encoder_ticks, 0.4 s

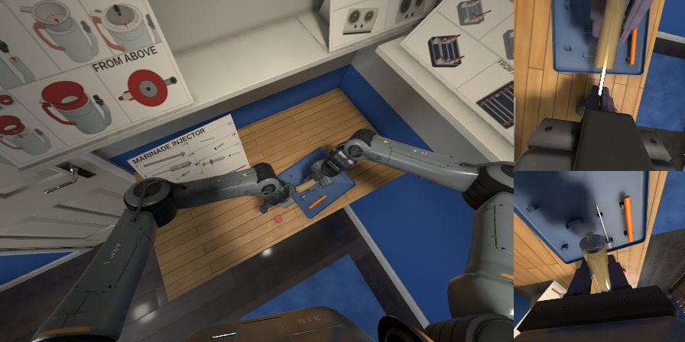R joints 67 56 -98 95 -58 3 19, 411 -271 119, -10 31 -95, -95 -30 0, 32. L joints 62 1 -99 83 -52 -28 88, 376 -165 117, 12 -36 -93, -95 -31 0, 7. Torso joints 787. Base. Head -9 69. Camera 215 -8 874, 36 -5 -93, -15 -99 0
2807,2686,936,3134,1391,2079,2262,32,2753,2055,921,2989,1455,1730,3050,7,787,0,0,2048,1951,2831

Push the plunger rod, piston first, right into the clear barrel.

2805,2684,937,3136,1393,2083,2262,0,2750,2068,920,3007,1465,1719,3052,30,787,0,0,2048,1952,2831
